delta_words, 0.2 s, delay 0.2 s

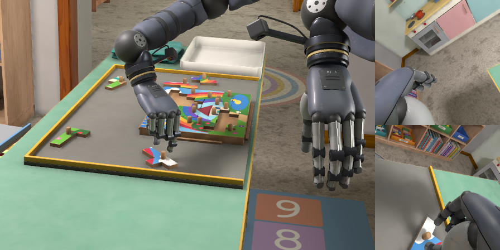R -26 538 1259, 0 100 0, 66 0 -75, 17, tips 15 25 125, 15 69 126, 7 44 74, -10 40 66, -21 39 60. L 200 364 807, 0 100 0, -2 0 100, 96, tips 15 12 123, 21 -106 124, 4 -106 125, -13 -107 122, -28 -104 102. Base. Camera 595, 2 37 93, 100 -5 0

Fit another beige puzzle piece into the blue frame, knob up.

R down 9 tipaway 0 close 8t500505500i500493500m500500500r500500500l500500500 L right 0
